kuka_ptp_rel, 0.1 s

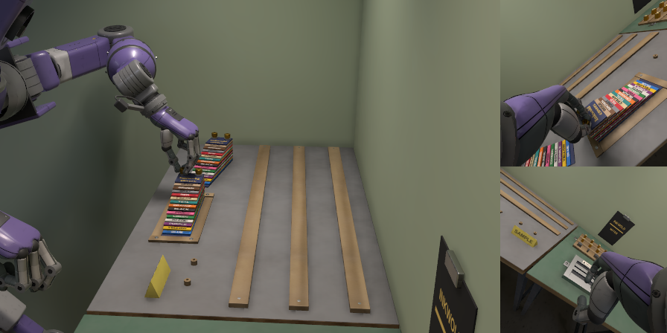R joints 131 117 -85 130 -94 67 -165, 348 -431 124, 0 0 -100, 100 0 0, 16, tips 17 25 107, 17 69 108, 6 44 74, -10 40 66. L joints 138 64 -107 139 57 -70 74, 451 167 80, 2 0 -100, -99 13 -1, 1, tips 16 -40 123, 25 -60 126, 5 -51 123, -10 -43 56. Torso joints 354. Base. Camera 706 -1086 558, -7 93 -35, 100 8 0

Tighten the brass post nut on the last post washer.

R: GRIP(16.1)
L: GRIP(0.0)
L: SET_thumb({thumb_x 0.5, thumb_y 7.1, thumb_z 2.5})
L: SET_index({index_x 1.0, index_y -4.6, index_z 1.5})
L: SET_middle({middle_x 0.0, middle_y -1.5, middle_z 0.5})
